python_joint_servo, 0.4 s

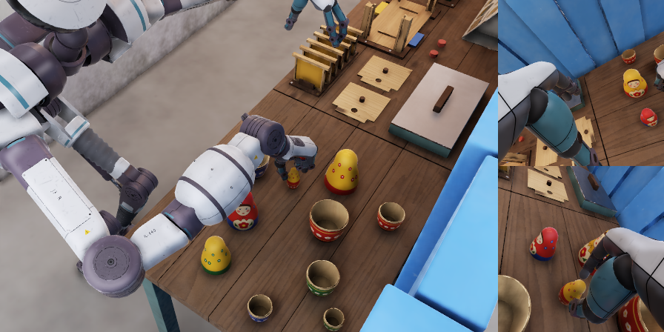R joints 107 22 -76 104 57 -67 29, 706 168 70, 0 2 -100, 62 78 1, 25, tips 21 27 153, 22 88 154, 9 56 84. L joints 83 71 -10 122 75 -101 34, 615 426 341, 0 0 -100, -100 0 0, 119, tips 21 13 152, 30 -130 154, 6 -130 154. Torso joints 291. Camera 1009 -664 1135, -31 57 -77, 88 48 0
right.servo_j([1.863, 0.389, -1.322, 1.824, 1.003, -1.165, 0.513])
right.gripper.move(0.025)
right.move_thumb(0.021, 0.027, 0.153)
right.move_index(0.022, 0.088, 0.154)
right.move_middle(0.009, 0.056, 0.084)
left.servo_j([1.456, 1.242, -0.174, 2.131, 1.306, -1.760, 0.596])
left.gripper.move(0.119)
left.move_thumb(0.021, 0.013, 0.152)
left.move_index(0.030, -0.130, 0.154)
left.move_middle(0.006, -0.130, 0.154)
torso.move(0.291)

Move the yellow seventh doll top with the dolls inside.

right.servo_j([1.906, 0.376, -1.292, 1.828, 1.049, -1.221, 0.515])
right.gripper.move(0.026)
right.move_thumb(0.021, 0.026, 0.153)
right.move_index(0.022, 0.090, 0.155)
right.move_middle(0.009, 0.053, 0.092)
left.servo_j([1.457, 1.240, -0.176, 2.131, 1.305, -1.761, 0.596])
